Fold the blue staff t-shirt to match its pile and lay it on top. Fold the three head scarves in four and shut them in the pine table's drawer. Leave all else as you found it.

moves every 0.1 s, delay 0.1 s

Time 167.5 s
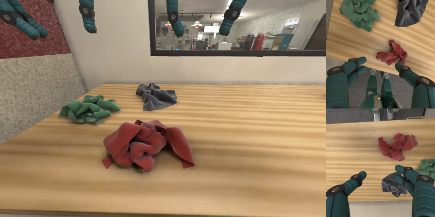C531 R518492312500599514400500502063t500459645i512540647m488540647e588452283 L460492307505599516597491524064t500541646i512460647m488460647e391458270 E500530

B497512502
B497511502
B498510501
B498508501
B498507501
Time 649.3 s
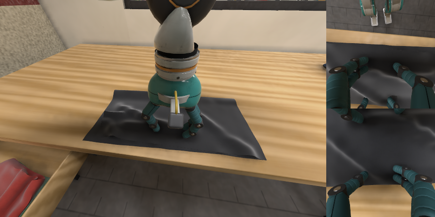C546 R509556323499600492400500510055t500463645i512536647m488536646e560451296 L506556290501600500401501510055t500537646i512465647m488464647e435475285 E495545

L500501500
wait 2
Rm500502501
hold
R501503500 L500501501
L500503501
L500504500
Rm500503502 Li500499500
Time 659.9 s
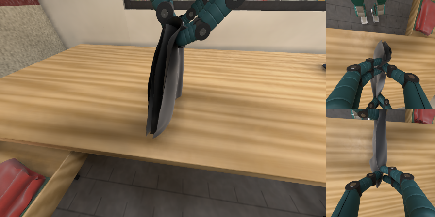C546 R509505324480598498402480510000t500493645i512507647m488511645e580424286 L507505291481598507402480509000t500510644i512497644m488496645e443443284 E495545

R500495501 L500494500500500501500
R500498501
hold
hold
hold
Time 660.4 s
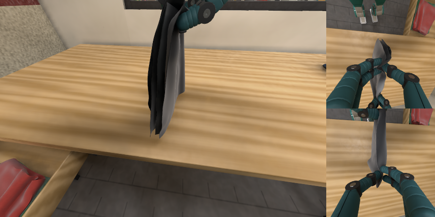C546 R510503324479598498403479510000t500493645i512507647m488511645e581423285 L506503291480598507403479509000t500510644i512497644m488496645e444441284 E495545

hold
B500500506
B501500516
B501500527
B502501538
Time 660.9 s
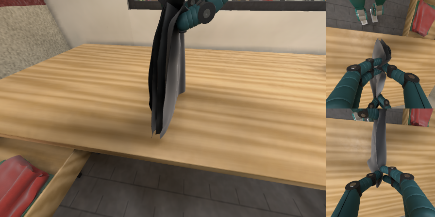C546 R510503324479598498403479510000t500493645i512507647m488511645e582423284 L506503291480598507403479509000t500510644i512497644m488496645e445441284 E495545

B502501547
B502501556
B503501563
B503501569
B503502573
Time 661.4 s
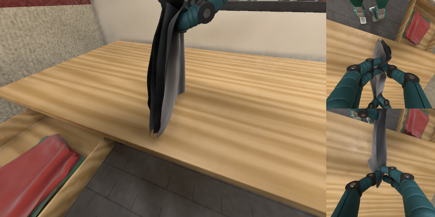C546 R509503324479598498403479510000t500493645i512507647m488511645e583423283 L506503291480598507403479509000t500510644i512497644m488496645e446441285 E495545

B503502576
B504501577
B504501576
B503501574
B503502569
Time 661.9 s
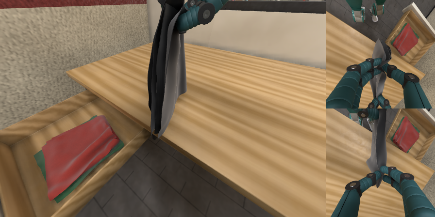C546 R509503324479598498403479510000t500493645i512507647m488511645e583423282 L506503291480598507403479509000t500510644i512497644m488496645e446441285 E495545

B503502563
B502501557
B502500549
B502500539
B501501529
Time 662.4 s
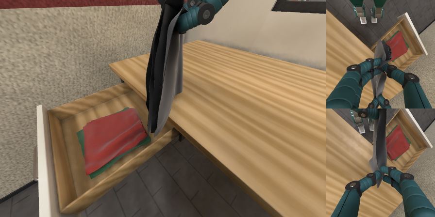C546 R509503324479598498403479510000t500493645i512507647m488511645e582423284 L506503291480598507403479509000t500510644i512497644m488496645e445441285 E495545

B501501518
hold
hold
hold
hold
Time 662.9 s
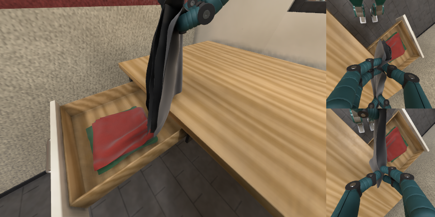C546 R509503324479598498403479510000t500493645i512507647m488511645e581423285 L506503291480598507403479509000t500510644i512497644m488496645e444441284 E495545

hold
hold
hold
hold
R500500500 L500500500
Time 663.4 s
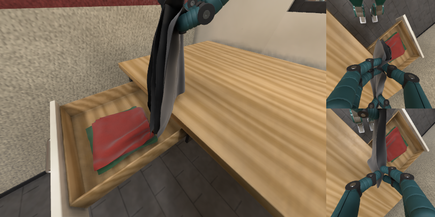C546 R510503324479598498403479510000t500493645i512507647m488511645e581423285 L506503291480598507403479509000t500510644i512497644m488496645e444441284 E495545

E509495
E527487
E541480
E539481
hold
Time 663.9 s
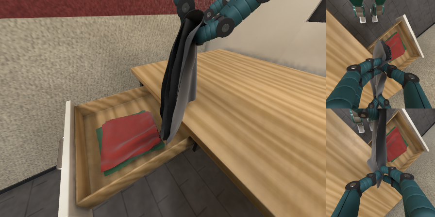C542 R522504321479598501405479523000t500493645i512507647m488511645e588424273 L514504289481598510405479522000t500510644i512497644m488496645e451442290 E503541

hold
hold
hold
hold
hold
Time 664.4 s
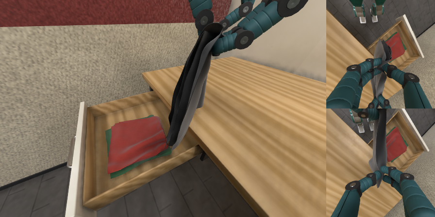C541 R525505320479598502406479526000t500493645i512507647m488511645e589425269 L517505288481598511406479526000t500510644i512497644m488496645e454442292 E505540

hold
hold
hold
hold
hold
hold
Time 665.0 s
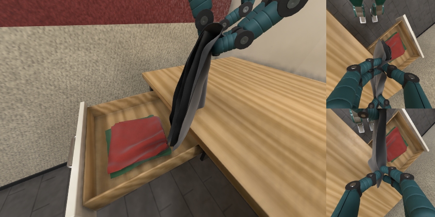C541 R525505320479598502406479526000t500493645i512507647m488511645e589425269 L517505288481598511406479526000t500510644i512497644m488496645e454442292 E505540

hold
R500500501 L499500500
R499500504500502501500 L496500504500502501500
R497500508501504501500 L493500509500504501500
R493501513501506502500 L487500516501506502500
R491501517502508503500 L481500521501508503500
R489501519502509503500 L478500523501509504500
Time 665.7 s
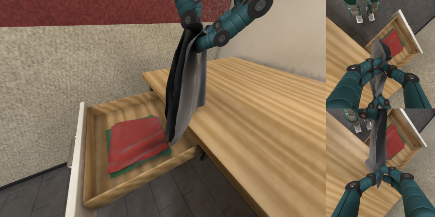C541 R523505324476597504409476533000t500493645i512507647m488511645e588426271 L512505294480597513409476533000t500510644i512497644m488496645e451443292 E505540

R488500519502510503500 L478500523502509504500
R488500518502510503500 L478500522502510504500
R488501518502510504500e488501505 L477500522501510504500
R488501517502510504500 L477501521501509504500
R487500517503510504500 L476501521502509504500
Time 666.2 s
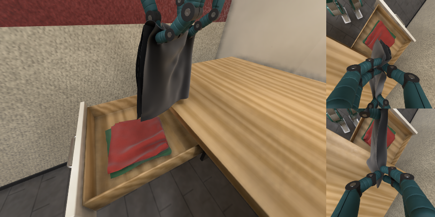C541 R516505335472595512418469548000t500493645i512507647m488511645e582428274 L500505307476595519418469548000t500510644i512497644m488496645e441443293 E505540

R486500515504509504500 L476500520503509504500
R486501514504508504500 L476500519504508505500
R485501513504508504500 L475501518504508505500e483495497
R484501513504509504500 L474501518504508505500
R482501512505509504500 L474500518504508505500
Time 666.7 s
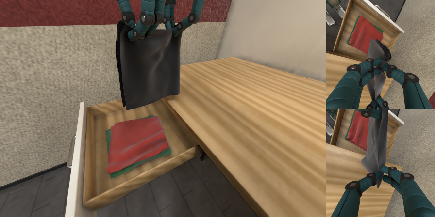C541 R508505343467591523430460559000t500493645i512507647m488511645e576429276 L486505318472592529430460559000t500510644i512497644m488496645e430442292 E505540

R481501512505508504500 L473500517504508505500
R481501511504508504500 L473501517504508505500
R482501511504508504500e481496501 L473501517504507505500
R481501512505508504500 L473501517505507504500
R480502512505507503500 L472501517505506504500
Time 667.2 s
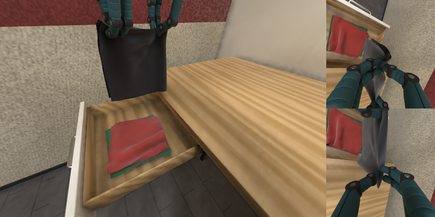C541 R496505349464586536443450565000t500493645i512507647m488511645e567428278 L472505328469586540444450565000t500510644i512497644m488496645e420441290 E505540

R480503511505506503500 L472502516505505504500
R479503511505506503500 L471503515505505504500
R478503510505506503500 L471503514505505503500
R478504510506505502500 L471503514504504503500
R478505511506505502500 L470504515505504504500e480499490
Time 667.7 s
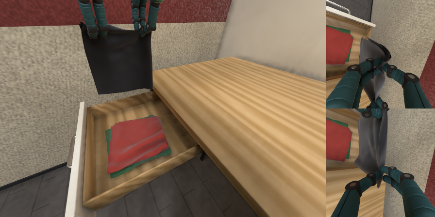C541 R483506355463580547455440566000t500493645i512507647m488511645e554429278 L457507337468580550454440566000t500510644i512497644m488496645e408442285 E505540

R479506512505506503500 L471505515505505504500
R480506513505506503500 L472505516505505503500
R481506515506506503500e467509495 L473506518506505503500
R483509519506506503500 L476509521506504504500
R486510521507505503500 L479510523506503504500
